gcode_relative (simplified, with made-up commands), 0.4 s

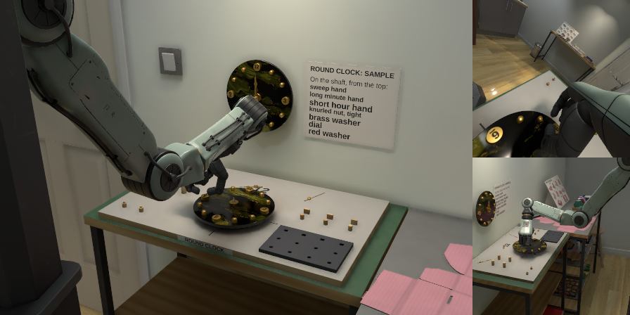R 590 -92 917, 0 0 -100, 8 100 0, 8, tips 22 37 128, 24 76 130, 8 52 89, -14 48 80. Base. Camera -572 -467 1517, 90 22 -38, 23 -97 -2

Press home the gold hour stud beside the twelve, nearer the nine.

G91 G1 X47.7 Y-29.6 Z-2.1 A0.0 B0.3 C-13.0 S7.6
